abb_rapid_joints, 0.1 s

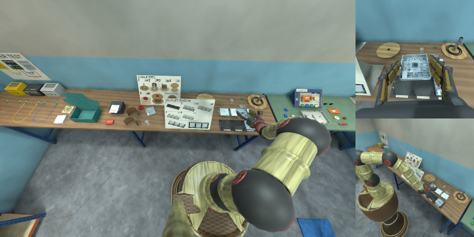R joints 48 -3 83 70 107 44 33, 577 -331 1071, 85 4 -52, 6 -100 1, 85. Torso joints 404. Base. Camera 42 189 1879, 50 2 -87, 3 -100 0
MoveAbsJ [47.9,-2.5,82.5,70.0,107.5,43.7,33.0], vmax, fine, tool0;
g_MoveTo 84.8;
Set_torso [403.7];
Set_base [0.0,0.0,0.0];

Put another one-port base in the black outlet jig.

MoveAbsJ [49.3,5.7,85.5,62.2,112.5,44.1,27.2], vmax, fine, tool0;
g_MoveTo 76.2;
Set_base [0.0,-0.1,0.0];
